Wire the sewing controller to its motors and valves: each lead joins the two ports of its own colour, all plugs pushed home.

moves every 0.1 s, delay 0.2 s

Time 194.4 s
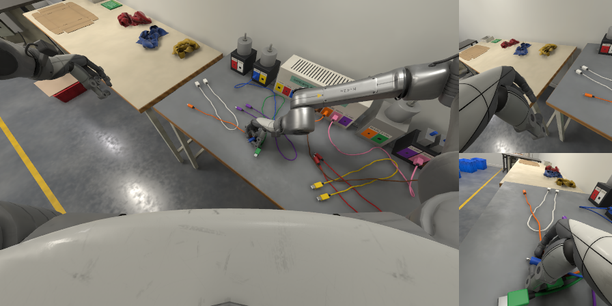C562 R521640343465591480449500586011t517531621i518570623m507547579r489543571e622545318 L402584355533594509527500404013t516470622i518429624m506453580r489457571e350514252 E500562

Rt499494502
Ri499505502
R502504499i499506502
R504504500t499494503
R506504501i499506503
Ri498505503
R504504501
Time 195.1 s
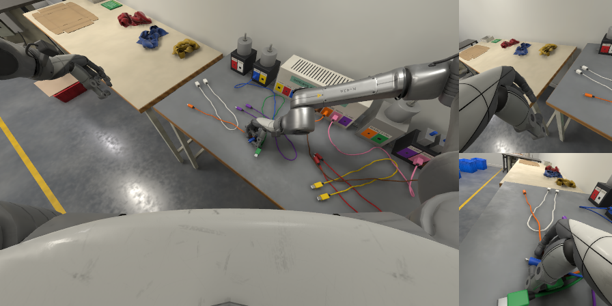C562 R521640343465591479449500586012t516531621i518571623m507547580r489543571e622545318 L402584355533594509527500404013t516470622i518429624m506453580r489457571e350514253 E500562

hold
hold
Rt500500501i500500501
Rt501505500i501495500
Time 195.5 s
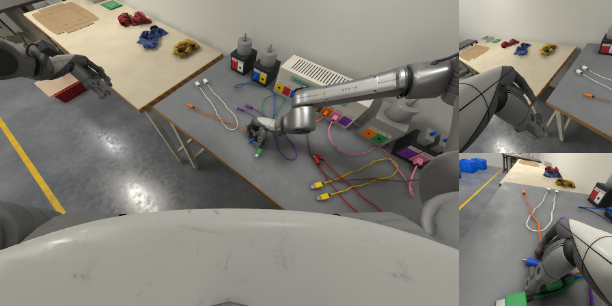C562 R522640343465591480449500586014t516529622i518572624m507547580r489543571e622544318 L402584355533594509527500404013t516470622i518429624m506453580r489457571e350514253 E500562

hold
R503505499t501505500i500494500
R502505499t501505500i500495500
Ri500495500
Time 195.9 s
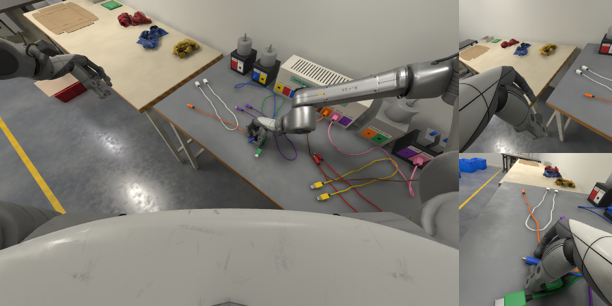C562 R522640343465591480449500586009t517532622i519568624m507547580r489543571e622544318 L402584355533594509527500404013t516470622i518429624m506453580r489457571e350514253 E500562

Rt500504500i500495500
Rt500504501
Rt500502499i500498499
Rt501509498i502492497m500501498r500500498
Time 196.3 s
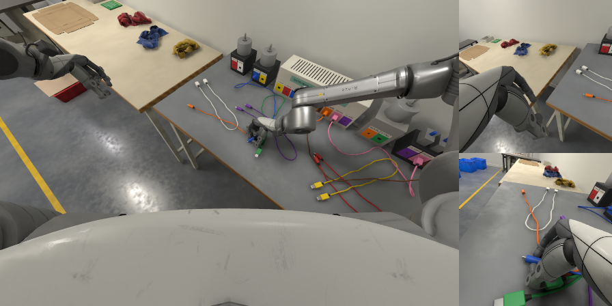C562 R522640344465591480449500586004t517535622i519564623m507546580r489543571e622544318 L402584355533594509527500404013t516470622i518429624m506453580r489457571e350514253 E500562

Rt501514495i502486493m500500496r500500497
Rt501515495i502486493r500500497
Rt501515496m500500497r500500497
Rt501515496m500500497r500500497
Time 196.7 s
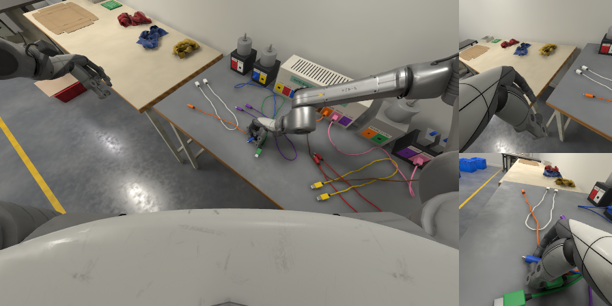C562 R522641343465591479449500586002t517536621i519562622m507547577r489544569e622544318 L402584355533594509527500404013t516470622i518429624m506453580r489457571e350514253 E500562

Rt501514496m500500497r500500497
Rt501514496m500500497r500501497
Rt501514496m500500497r500501497
Rt501514496m500500497r500501497
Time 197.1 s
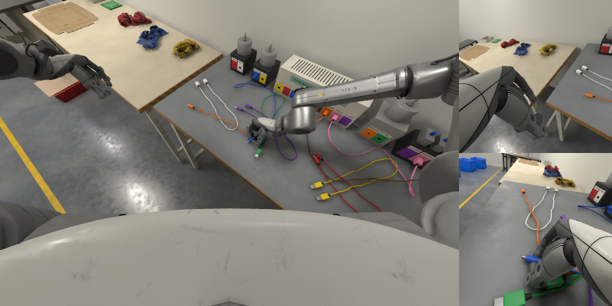C562 R522641343465591479449500586001t517537621i519562622m507547573r489544565e622544318 L402584355533594509527500404013t516470622i518429624m506453580r489457571e350514253 E500562

R501501499t501514496m500500497r500501497
R501496499t501514496m500501498
R500489499t501514496m500501498r500501498
R500479499t501512496i502489495m500501499r500501499
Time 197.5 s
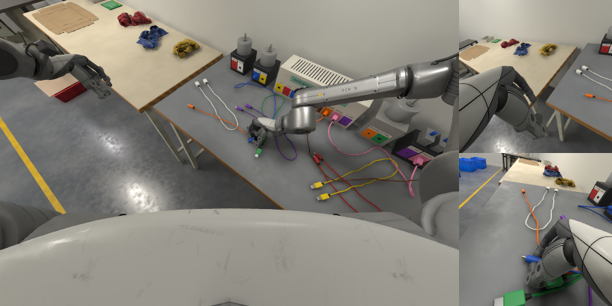C562 R522641343465591479449500586001t517537621i519562622m507547569r489545561e622544318 L402584355533594509527500404013t516470622i518429624m506453580r489457571e350514253 E500562

R500471499t500507498i501494498m500501499r500501499
R500468498t500506499i501495498
R500470498t500506498i501494497
R501481499t500506498i501494497
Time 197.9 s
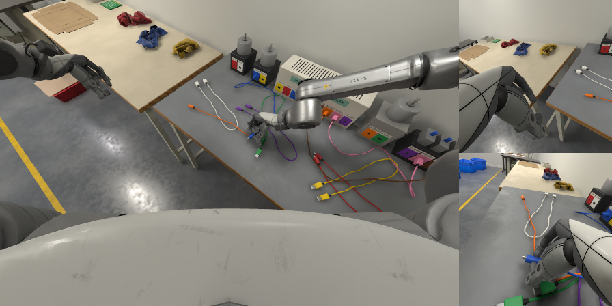C562 R522631343465591480450500586003t517537621i519562623m507548568r489546560e622538317 L402584354533594509527500404013t516470622i518429624m506453580r489457571e350514252 E500562

Rt500506498
hold
hold
hold
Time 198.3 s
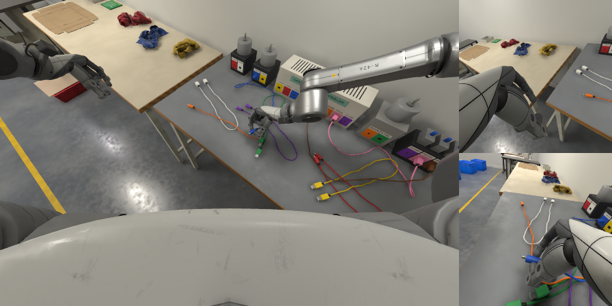C562 R523625343465591480450500586003t517536622i519563623m507549568r489546560e622530316 L402584355533594509527500404013t516470622i518429624m506453580r489457571e350514252 E500562

R500499498
R503495501500507500500
R510489507500518500500
R517486512500528500500e521519482
R521486515501533500500t500507498e514517487
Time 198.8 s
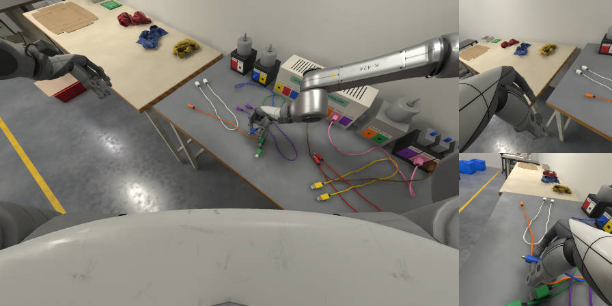C562 R523624343464591480452500588003t517536622i519563623m507549568r489546560e624531315 L402584354533594509527500404013t516470622i518429624m506453580r489457571e350514252 E500562

R520489516501535500500t501509497i502492496
R519492516501535500500t501510497i502491496
R518494516500535500500t501512496i502489495
R518495516500535499500t501513496i502488494
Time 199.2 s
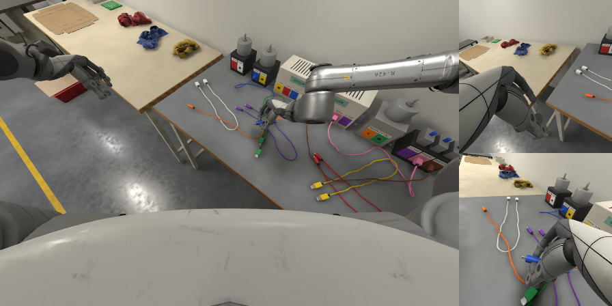C562 R530620351459591497494500600003t517536622i519562623m507549568r489546560e630539309 L402584355533594509527500404013t516470622i518429624m506453580r489457571e350514253 E500562

R518497516500535499500t501514495i502486493
R517498516501535499500t501514495e478512521
R517499515501536499500t501514495
R516499515500536499500t501514495
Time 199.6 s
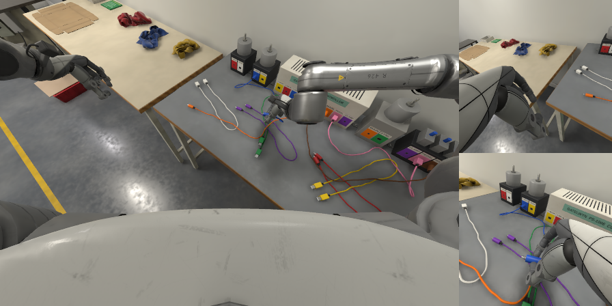C562 R537617358462591517543501590002t518537622i519562623m507549568r489546560e627544313 L402585355533594509527500404013t516470622i518429624m506453580r489457571e350514252 E500562

R516499515500535499500t501514495
R515500516500535499500t501514495e470507522
R515501516500535499500t501514495e467493524
R515501516500536499500t501514495e466484524
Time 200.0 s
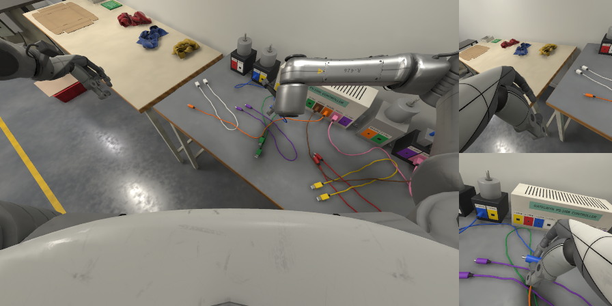C562 R545617366475591533581501558002t518537622i519562623m507549568r489546560e618549321 L402585355533594509527500404013t516470622i518429624m506453580r489457571e350514252 E500562

R515501516500536499500t501514495e466481522
R515502517500535499500t501514495e466482520
R515503517499535500500t501514495e467484516
R515503517499535500500t501514495e467486515
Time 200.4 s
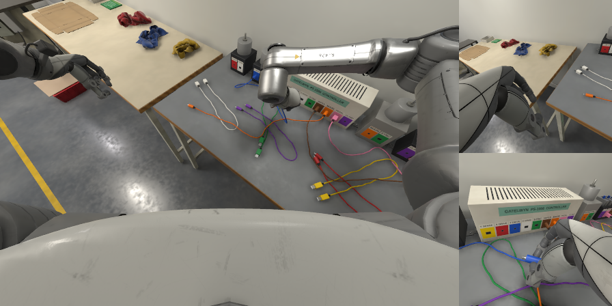C562 R552618373495591541599500511002t518537622i519562623m507549568r489546560e605545329 L402584354533594509527500404013t516470622i518429624m506453580r489457571e350514252 E500562

R516504518500535500500t501514495e468488513
R516505519500534500500t501514495e468493512
R518507521500529500500t501514495e474501509
R521512523500521500500t501514495e480511507
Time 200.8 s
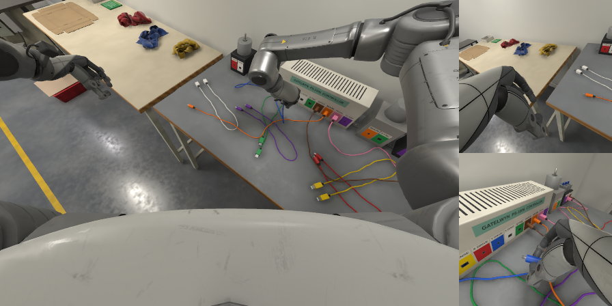C562 R559620381516591538592500461002t518537622i519562623m507549568r489546560e592538335 L402584354533594509527500404013t516470622i518429624m506453580r489457571e350514252 E500562

R523518522501512500500t501514495
R520520519501505500500t501514495
R515521513t501514495
R509517509t501514495
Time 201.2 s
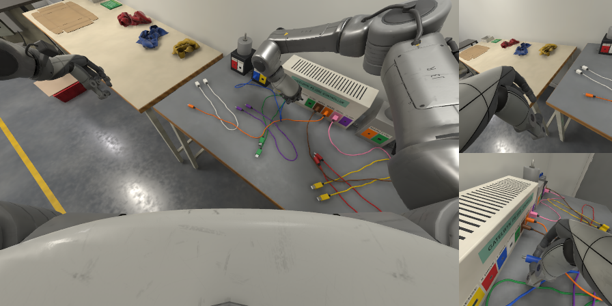C562 R567625390527591530574500433002t518537622i519562623m507549568r489546560e584541338 L402584354533594509527500404013t516470622i518429624m506453580r489457571e350514252 E500562

R505512504t501514495
Rt501511496i502489494
Rt500507498i501493497
Rt500505499i501495498
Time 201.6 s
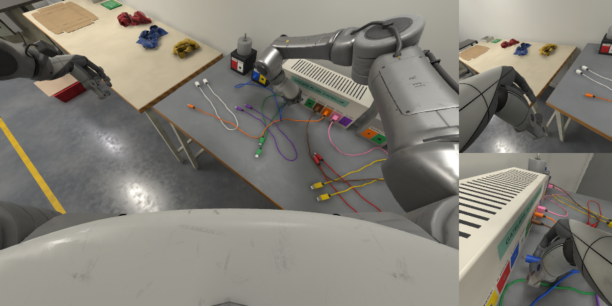C562 R571632395528591530574500432002t518537622i519562623m507549568r489546560e582547338 L402584354533594509527500404013t516470622i518429624m506453580r489457571e350514252 E500562

Rt500505499
R502499500502500499500t500506498
R503500503504501497500t500506498
R503500504505502496500
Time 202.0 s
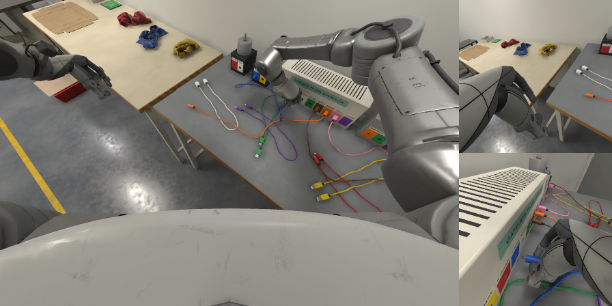C562 R571632395528591531574500433003t517537622i519563623m507549568r489546560e582547338 L402584354533594509527500404013t516470622i518429624m506453580r489457571e350514252 E500562

R503500503
R503499502
R503498502
hold
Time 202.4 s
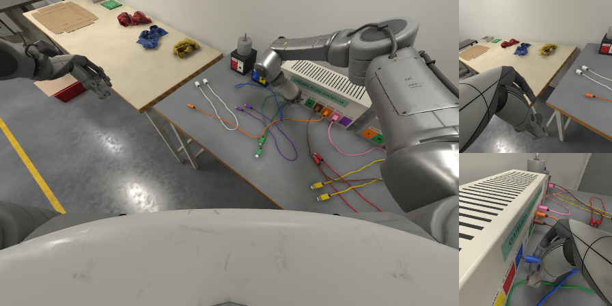C562 R572632397532588535573501431003t517537622i519563623m507549568r489546560e581547339 L402584354533594509527500404013t516470622i518429624m506453580r489457571e350514252 E500562

R502499501
R502501500
R503503498
R503503498t500506498i501494497
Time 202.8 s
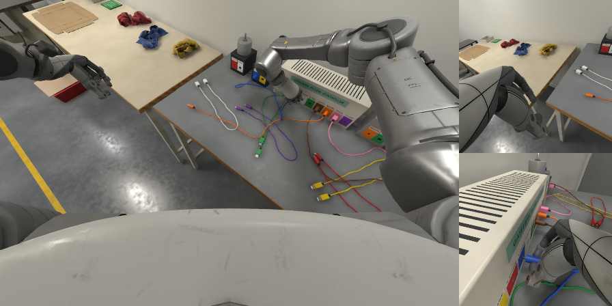C562 R573632398532588535573501431003t517537622i519563623m507549568r489546560e580548339 L402584354533594509527500404013t516470622i518429624m506453580r489457571e350514252 E500562

R503501499t500506498
R502499500t500506498
R502498501t500508498i501493497
R502498501t501509497i502491496
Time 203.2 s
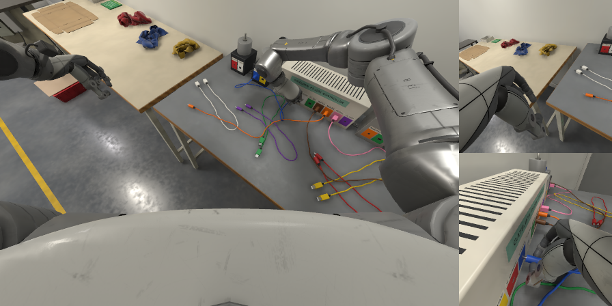C562 R573633398532588535573501431003t517537622i519563623m507549568r489546560e581548339 L402584354533594509527500404013t516470622i518429624m506453580r489457571e350514252 E500562

Rt501511496i502490495
Rt501512496i502488495
Rt501513496i502487494
Rt501514495i503486493
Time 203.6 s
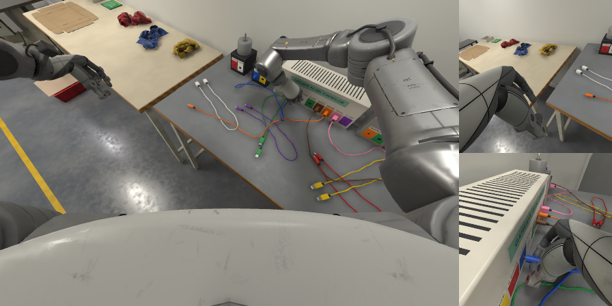C562 R573633398532588535573501431002t517537621i519563623m507549568r489546560e581548339 L402584354533594509527500404013t516470622i518429624m506453580r489457571e350514252 E500562

Rt502522491i504479488m500500501r500500501
Rt503529485i506473481
R503499501t503529485i505472480
R504499503t504530485i506471480
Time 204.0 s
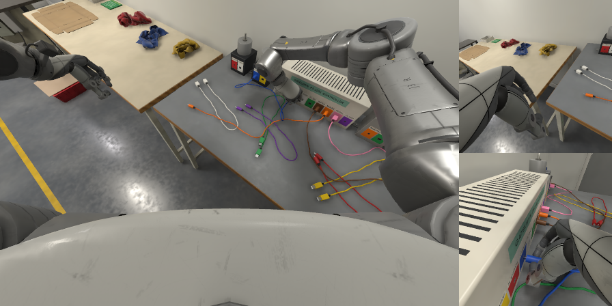C562 R573633398532588535573501431002t518538621i520562623m507549568r489546560e581548339 L402584354533594509527500404013t516470622i518429624m506453580r489457571e350514252 E500562

R505499504t503530486m500500499
R506499505t503530486
R507499506t503529486
R508500507t503529486r500500499
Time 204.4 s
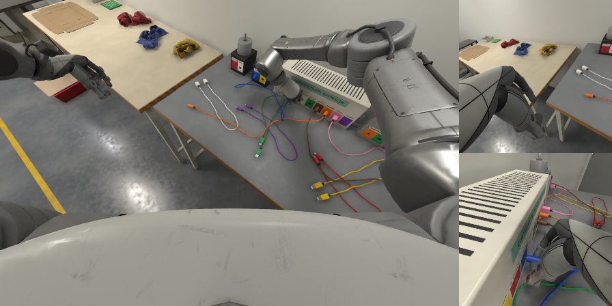C562 R574633399532588535573501431001t518539621i519562623m507549568r489546561e580548339 L402584354533594509527500404013t516470622i518429624m506453580r489457571e350514252 E500562

R507500506t503529486
R508500505t503529486
R508502504t503529486
R508503504t503529486
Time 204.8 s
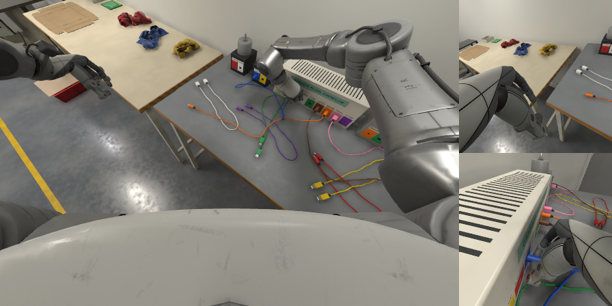C562 R575633400532588534573500432000t518539620i519563623m507549568r489546560e580549339 L402584355533594509527500404013t516470622i518429624m506453580r489457571e350514253 E500562

R506503502t503529486
R503500500t503529487
R502499499t503529487
R501498499t503529487
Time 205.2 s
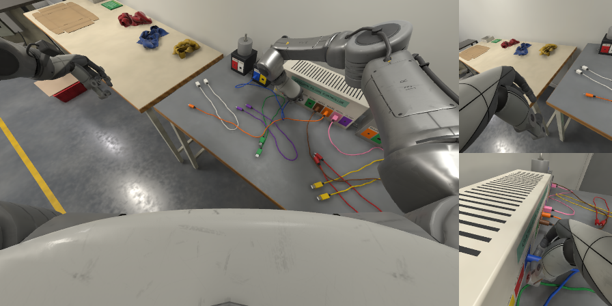C562 R575633401532588535573501432000t518539620i519562623m507549568r489546560e580549340 L402584355533594509527500404013t516470622i518429624m506453580r489457571e351514253 E500562

Rt503529486
Rt503530486
Rt503530486
Rt503529486
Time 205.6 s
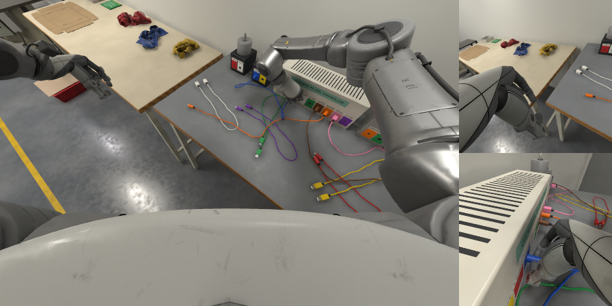C562 R574633400532588535573501431001t518539621i519562623m507549568r489546560e580548339 L402584354533594509527500404013t516470622i518429624m506453580r489457571e350514252 E500562

Rt504529486
R501499499t501516494i503484491
Rt500500501i500499500
Rt500499500i500501500
hold
Rt500500499i500500499
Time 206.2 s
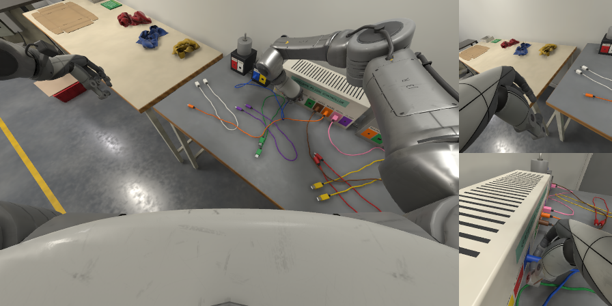C562 R574633400532588535573501431002t518538621i519564624m507549568r489546560e580548339 L402584354533594509527500404013t516470622i518429624m506453580r489457571e350514252 E500562

Rt500500499
Rt499496500i499504500m500500501r500500501
Rt499493501i499507500m500499506r500498505
Rt499493501i499507500m500498508r500497507
Rt499497501i499503500m500498508r500498508
Rm500500506r500499506
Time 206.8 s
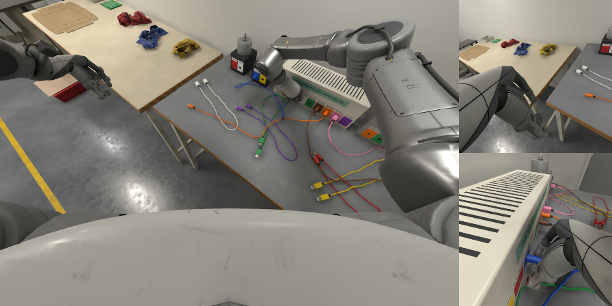C562 R574633400532588535573501431009t517533621i518568623m507548569r489546561e580548339 L402584354533594509527500404013t516470622i518429624m506453580r489457571e350514252 E500562

Ri500499500m500500504r500500504
R501499498m500501503
Rr500500501
R500498498r500500501
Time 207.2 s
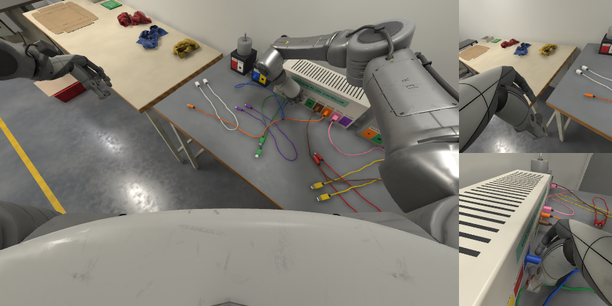C562 R574633400532588535573501431013t516530622i518572623m507547578r489543570e580548339 L402584354533594509527500404013t516470622i518429624m506453580r489457571e350514252 E500562

R499496497
R496493494
R493489490
R489485486
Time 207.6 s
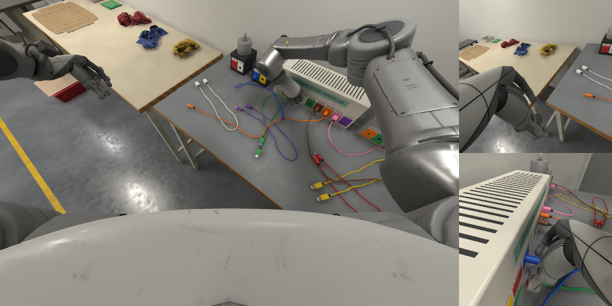C562 R574632399532588535573501431013t516530622i518571623m507547580r489544571e580548339 L402584354533594509527500404013t516470622i518429624m506453580r489457571e350514252 E500562

R487481484
R486482484
R488484486
R492489490
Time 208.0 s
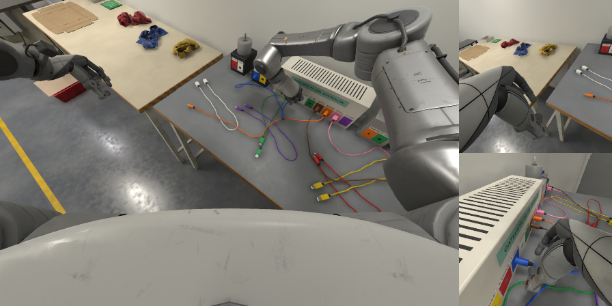C562 R570627394532588535573501432013t516530622i518571623m507547580r489544571e582543338 L402584354533594509527500404013t516470622i518429624m506453580r489457571e350514252 E500562

hold
hold
hold
hold
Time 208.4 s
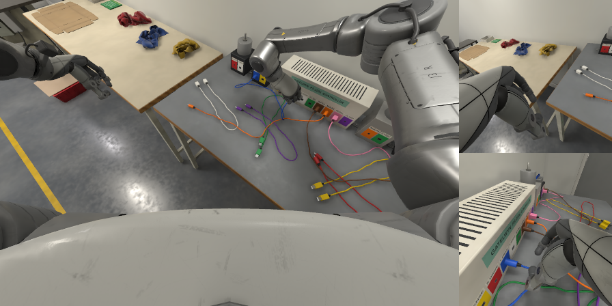C562 R566622390532588535573501432013t516530622i518571623m507547580r489544571e583540338 L402584354533594509527500404013t516470622i518429624m506453580r489457571e350514252 E500562

R501486489
R502473479500498500500e511472495 L503500500
R508465473499490500500e521458489 L513506504500497500500
R514465471499481501500 L525514509500492500500
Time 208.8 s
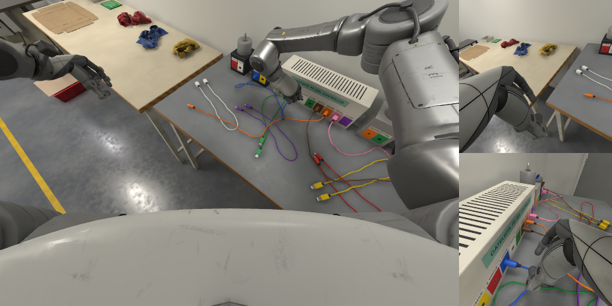C562 R566620389532588535573501431013t516530622i518571623m507547580r489544571e584538338 L402584354533594509527500404013t516470622i518429624m506453580r489457571e350514252 E500562

R519469472498474501500 L533518513500481500500
R521475476497469501500 L533518514500471500500
R521478479497467501500 L532516514501466500500
R520480480497467500500 L530515513502465500500
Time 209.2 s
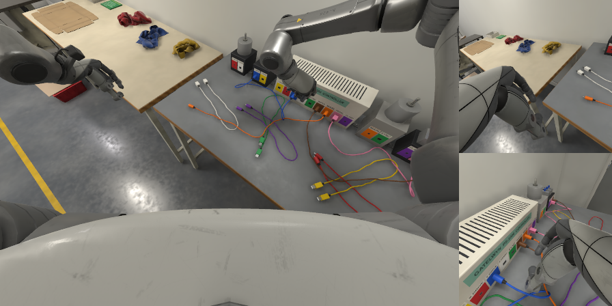C562 R570607379522588541587501451013t516530622i518571623m507547580r489544571e597521331 L410590358533594513539499408013t516470622i518429624m506453580r489457571e352514264 E500562

R520483481497467500500 L530515512502464501500e538508579
R520484483497467500500e546487455 L530516511501464501500e546511579
R521485485498466500500 L530516511501464501500e552516573
R521486486498466499500 L530516511501464500500e555521565
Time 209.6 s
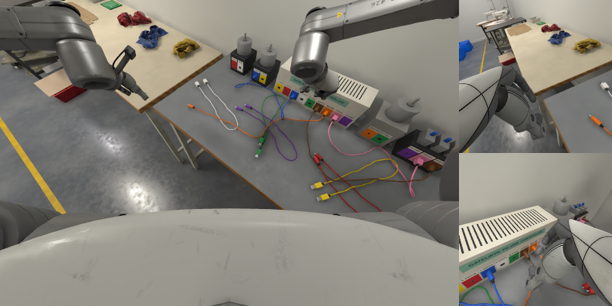C562 R577599371501590543600500498013t516530622i518571623m507547580r489544571e615510316 L421597365524593528578499437013t516470622i518429624m506453580r489457571e362516292 E500562

R520486486498467499500 L530516511501464500500
R519486486498467499500 L528517511500464501500
R518487487498466499500 L528518511500464501500e560519542
R518488488498466499500 L528518512501465500500e564506535
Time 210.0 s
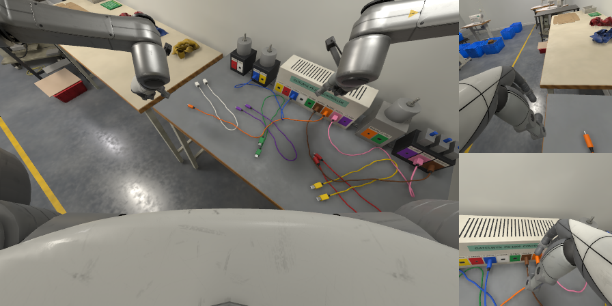C562 R584593365482592535589500545013t516530622i518571623m507547580r489544571e633506293 L432604370507592538599499484013t516470622i518429624m506453580r489457571e382524318 E500562

R518488488499467499500 L527517513501466501500e566501529
R516488489499468499500 L527518513501466500500e566505524
R514487490499470499500 L526519514501466500500e562510518
R512487492500474500500 L525520515501467500500e554523513
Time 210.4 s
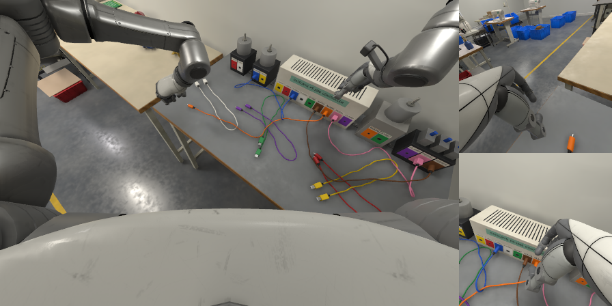C562 R591589359471593521558500582013t516530622i518571623m507547580r489544571e645509267 L443611376486592536594500535013t516470622i518429624m506453580r489457571e408528334 E500562

R507491495500484500500 L524521514501469500500e550529509
L522521512501473500500e546533506
L519520511502484500500
L513518507501494499500
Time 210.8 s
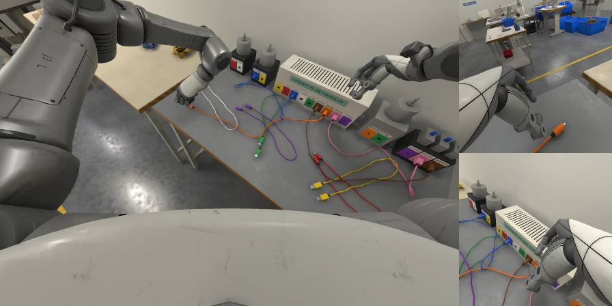C562 R596584355468594509526500597013t516530622i518571623m507547580r489544571e648513254 L453620382469592526567501574013t516470622i518429624m506453580r489457571e431536340 E500562

L507510503
hold
hold
L498499499
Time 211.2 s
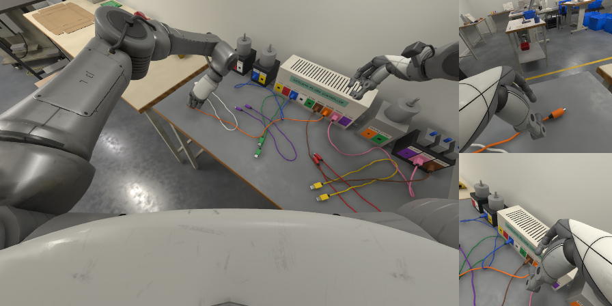C562 R596585355467594508525500597013t516530622i518571623m507547580r489544571e648513253 L460627385466591522554500584013t516470622i518429624m506453580r489457571e442545340 E500562

hold
hold
R499498499 L498499499
R497498499 L496499499
R497498499
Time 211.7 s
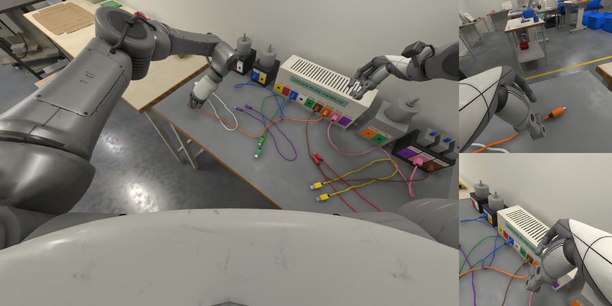C562 R596585355467594508525500597013t516530622i518571623m507547580r489544571e648513254 L460627385466591522555500584013t516470622i518429624m506453580r489457571e442545340 E500562

hold
hold
L488509506500495500500
L477519514500491500500
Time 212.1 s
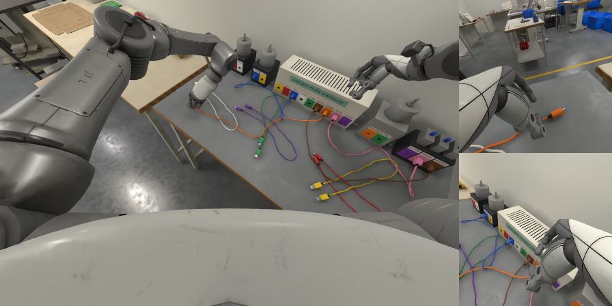C562 R596585355467594508525500597013t516530622i518571623m507547580r489544571e648513254 L459627385466591522555500583013t516470622i518429624m506453580r489457571e441545341 E500562

L476526514500492500500
L482527509501496500500
L491523503
L496517500
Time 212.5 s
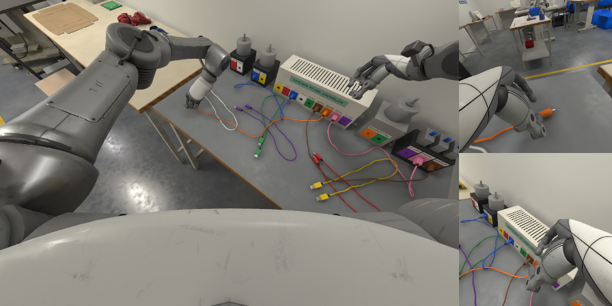C562 R596585356467594508525500597013t516530622i518571623m507547580r489544571e648513254 L452634390464592519547500588013t516470622i518429624m506453580r489457571e443553340 E500562

L499508499
L499504499500500500500
hold
hold
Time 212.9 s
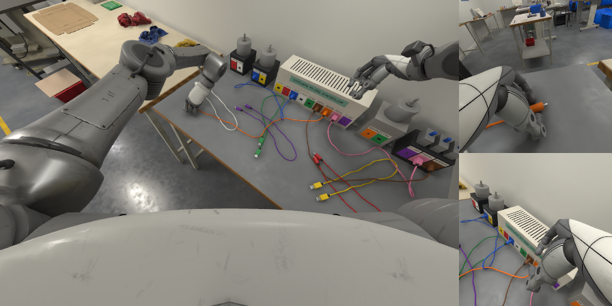C562 R596585355467594508525500597013t516530622i518571623m507547580r489544571e648513254 L450641391464591519546500589013t516470622i518429623m506453580r489457571e445559339 E500562

Lt500499501
Lt501496501i500504501
hold
hold
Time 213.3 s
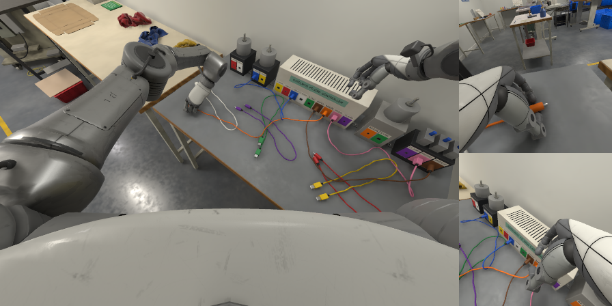C562 R596585356467594508525500597013t516530622i518571623m507547580r489544571e648513255 L450641391464591519546500589013t516470622i518429623m506453580r489457571e446560339 E500562

Lt501496500i500504500
Lt501496500i500504500
Li500504501
Lt500497501i500504501
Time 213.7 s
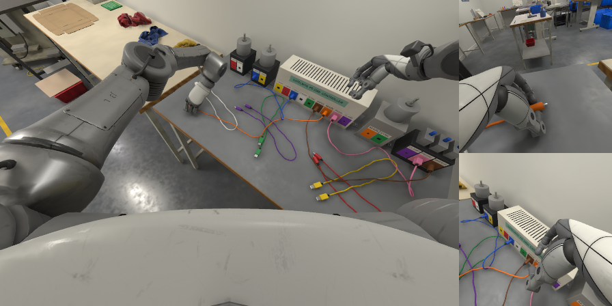C562 R596585356467594508525500597013t516530622i518571623m507547580r489544571e648513255 L450641391464591519546500589006t517465622i519433623m506453580r489457571e446560339 E500562

Lt500501501i500499501
Lt500496499i500504498m500500499r500500499
Lt501490496i502510495m500500497r500500497
Lt501486495i502514493
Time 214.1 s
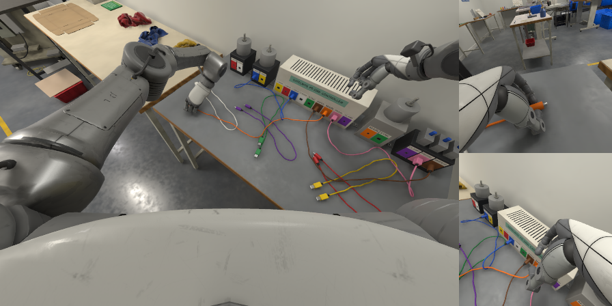C562 R596585356467594508525500597013t516530622i518571623m507547580r489544571e648513255 L450641391464591519546500589003t517463622i519434623m506453580r489457571e446560339 E500562

Lt501487496i502512495m500500497r500500497
Lt501487496m500500497r500500497
Lt501487496m500500497r500500497
Lt501487496m500500497r500500497
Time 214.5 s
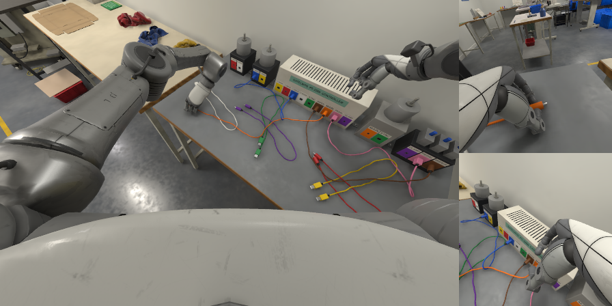C562 R596585356467594508525500597013t516530622i518571623m507547580r489544571e648513254 L450641391464591519546500589001t518462620i519437622m506453576r489457568e446560339 E500562

Lt501487496m500500497r500499497
L498501497t501487496m500500497r500499497
L498500497t501487496m500500497r500499497
L498494494t501487496m500500497
